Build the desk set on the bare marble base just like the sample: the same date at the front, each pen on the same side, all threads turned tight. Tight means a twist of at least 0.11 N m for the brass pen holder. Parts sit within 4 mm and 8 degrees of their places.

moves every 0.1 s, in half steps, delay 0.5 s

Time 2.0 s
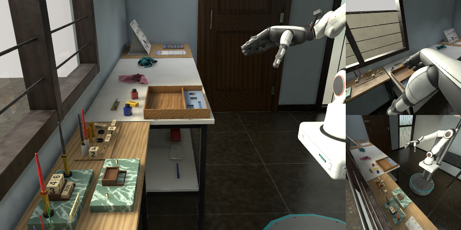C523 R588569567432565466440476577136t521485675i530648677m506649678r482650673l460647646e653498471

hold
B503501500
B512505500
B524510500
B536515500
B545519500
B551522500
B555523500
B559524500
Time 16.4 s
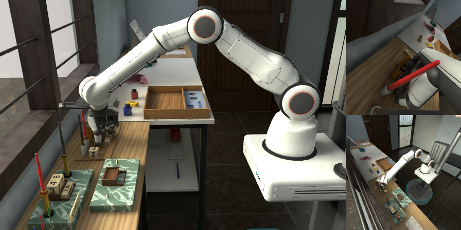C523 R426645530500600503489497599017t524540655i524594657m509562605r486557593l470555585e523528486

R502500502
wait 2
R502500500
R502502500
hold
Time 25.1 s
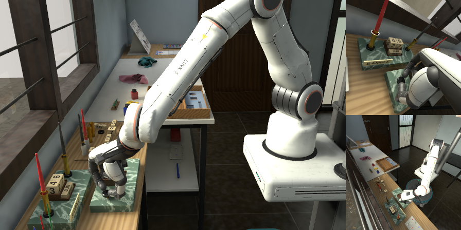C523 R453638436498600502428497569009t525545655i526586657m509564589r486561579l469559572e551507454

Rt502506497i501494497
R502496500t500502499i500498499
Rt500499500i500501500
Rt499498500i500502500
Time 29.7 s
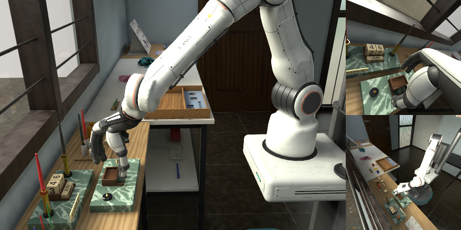C523 R453624455498600502428497570089t522514677i534625678m509623678r486557594l470556584e560500465

R474488599502504500500t500510500i500487500m500494500
R468488599t500510500i500494500m500494500
R460488596t500504500i500495500
R454490594502504502500i500498500m500499500
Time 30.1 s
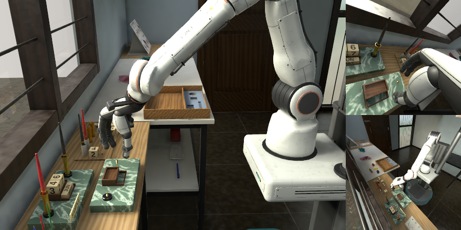C523 R454621477499600501429499571063t522524677i534610678m509607678r486557594l470556584e565497472

R450492590t500504499i500496499m500498499r500500499
R446494588t500503500i500499500m500499500r499500500
R442496584502502500500
R438500579i500501500
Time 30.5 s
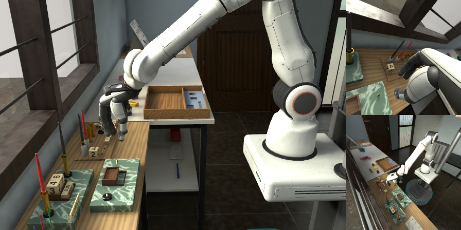C523 R448619498500600501431499572038t522536677i534595678m509596678r486557594l470556584e562498478

R437502573500502502500
R441504564500504504500
R452508550
R460510536
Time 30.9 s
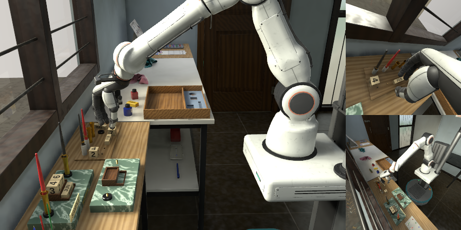C523 R438618518500600501432500573030t522540677i534591678m509592678r486557594l470556584e553502484

R471512523
R481512513502502502500
R492510504
R498504498
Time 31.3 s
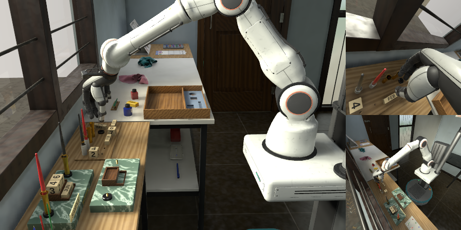C523 R425619534501600500433501574031t522540677i534592678m509593678r485557594l470556584e542510491

hold
hold
R500498500
hold
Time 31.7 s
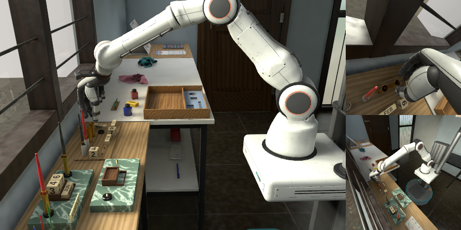C523 R418622540501600500434500575031t522540677i534592678m509592678r485557594l470556584e536516494

R502504500
R504516498
R504526496
R504530496500500498500
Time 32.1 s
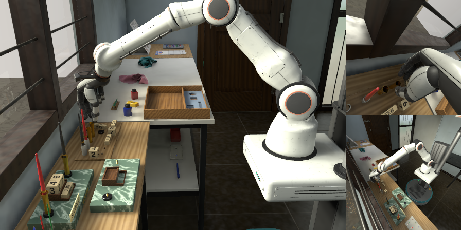C523 R417622540500600501434500575031t522540677i534592678m509592678r485557594l470556584e535516494

R504528496
R502526498
R502522498t499506500i500495500m500494500
R502514500
R502506500t500506500i500495500m500494500
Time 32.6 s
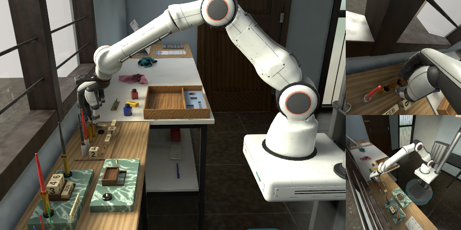C523 R418626540500600500434500575031t522540677i534592678m509592678r485557594l470556584e534517494

Rt500506500i500495500m500494500
Rt500506500i500495500m500494500
Rt500506500i500495500m500494500
Rt500506500i500495500m500494500
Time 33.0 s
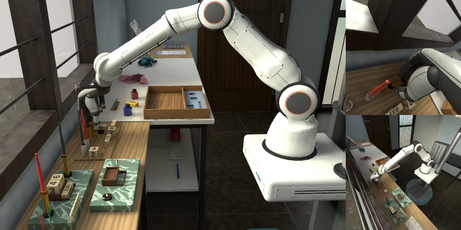C523 R418632540501600501434500575028t522542677i534591678m509591678r485557594l470556584e532519494

Rt500506500i500495500m500494500
Rt500504498i499498499m500498498
Rt501510496i499497498m500496497r500500497l501500498
Rt501515494i498494497m500494496r500500496l501500496
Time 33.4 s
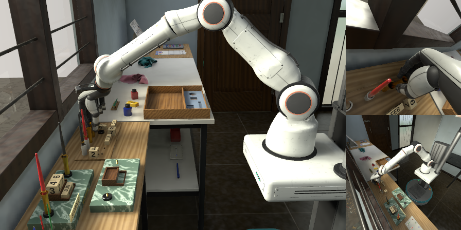C523 R418633540501600500434500575012t521550677i534584678m509582678r485557594l470556584e532520494

Rt501516495r500500496
Rt501514495i498492497m499493496r500500496l501501496
Rm499493497r500501496l501501496
Rr500501496
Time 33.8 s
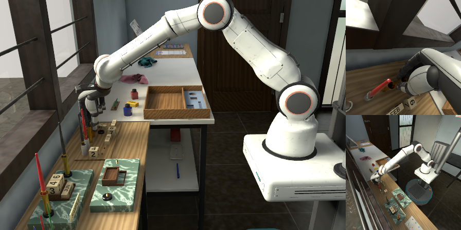C523 R418633540501600501434500575006t521553678i534581679m509578679r485557594l470556584e532520494

Rr500501496l500501497
R502496498
Rr500501496l500501497
hold
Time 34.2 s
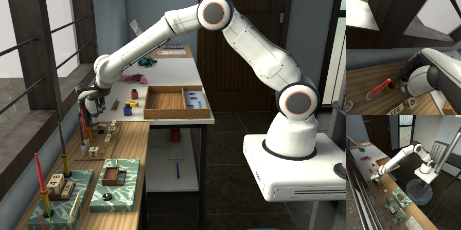C523 R418633540501600501434500575003t522555676i533581678m509578678r486557589l470556580e532520494

Rr500501497l500501497
hold
R502494500t500513495r499502498
R502490500
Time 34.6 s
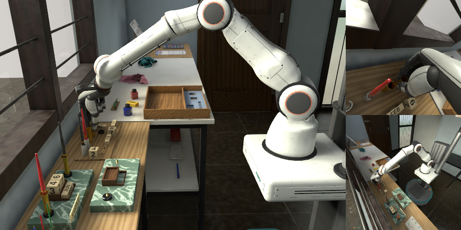C523 R418633540501600501434500575003t522555676i533581678m508578678r486558584l469558576e532520494

R502478498
R506468496
R521466489
R537474482498502500500
